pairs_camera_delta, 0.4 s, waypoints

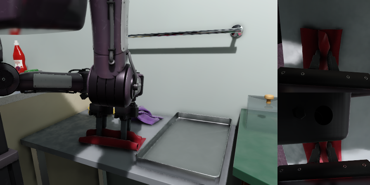R -52 168 805, -5 100 4, 38 -2 92, 18. L -155 162 847, -4 100 4, 39 -2 92, 18. Base. Camera 1104, -4 -97 -25

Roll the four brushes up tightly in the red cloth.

R: position x=+0 y=+6 z=-1 rotation rx=+3.2 ry=+0.3 rz=-1.5 grip=-3 | L: position x=-1 y=+7 z=-1 rotation rx=+3.6 ry=+0.2 rz=-1.3 grip=-4 | base forward=+0 left=+0 turn_left=+0.0
